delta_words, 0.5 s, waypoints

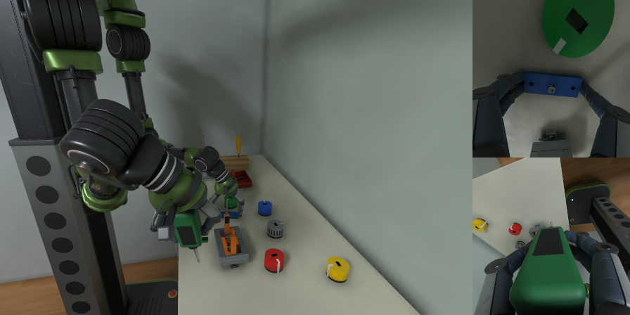R -89 282 379, 3 93 38, -100 5 -4, 35, tips 0 -27 145, 12 26 146, -12 26 146. L -40 522 813, -1 100 0, 100 1 -4, 85, tips 0 53 145, 12 -49 146, -12 -49 146. Base. Camera 538, 0 34 94, 100 0 0

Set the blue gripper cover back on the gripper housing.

R up 1 close 15t500529488i500476491m500476492 L right 3 up 18 ccw 1 tipleft 1 close 17t500483500i500513500m500512500 B500500500
